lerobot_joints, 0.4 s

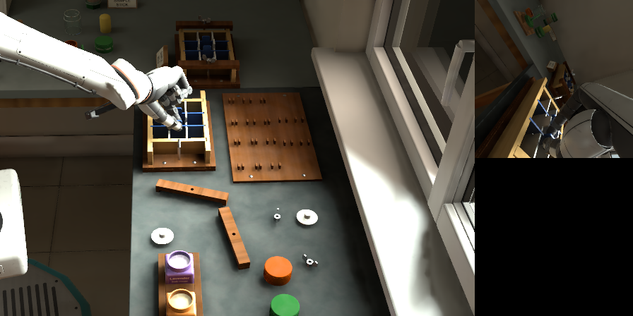R joints 4 -6 128 54 48 -148, 573 108 65, 50 -1 -87, 23 97 12, 0, tips 22 53 176, 24 77 178, 9 64 89, -15 61 79, -31 60 72. Torso joints 278. Base. Camera 273 -1226 1131, 25 72 -65, 96 -28 5
{"j1.pos": 3.8, "j2.pos": -6.1, "j3.pos": 127.6, "j4.pos": 53.9, "j5.pos": 48.4, "j6.pos": -147.6, "grip.pos": 0, "thumb_x.pos": 21.6, "thumb_y.pos": 53.0, "thumb_z.pos": 175.9, "index_x.pos": 23.9, "index_y.pos": 77.3, "index_z.pos": 178.3, "middle_x.pos": 9.3, "middle_y.pos": 63.7, "middle_z.pos": 88.9, "ring_x.pos": -14.7, "ring_y.pos": 61.2, "ring_z.pos": 79.3, "little_x.pos": -31.3, "little_y.pos": 59.8, "little_z.pos": 71.9, "t1.pos": 278.2, "forward.pos": 0.0, "left.pos": 0.0, "turn_left.pos": 0.0}

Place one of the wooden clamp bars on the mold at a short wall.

{"j1.pos": 3.8, "j2.pos": -6.1, "j3.pos": 127.6, "j4.pos": 53.9, "j5.pos": 48.4, "j6.pos": -147.6, "grip.pos": 13, "thumb_x.pos": 21.1, "thumb_y.pos": 38.2, "thumb_z.pos": 176.9, "index_x.pos": 21.7, "index_y.pos": 93.4, "index_z.pos": 178.3, "middle_x.pos": 9.3, "middle_y.pos": 62.3, "middle_z.pos": 101.1, "ring_x.pos": -14.6, "ring_y.pos": 57.6, "ring_z.pos": 90.3, "little_x.pos": -30.2, "little_y.pos": 56.3, "little_z.pos": 80.7, "t1.pos": 278.2, "forward.pos": 0.2, "left.pos": 0.0, "turn_left.pos": 0.0}
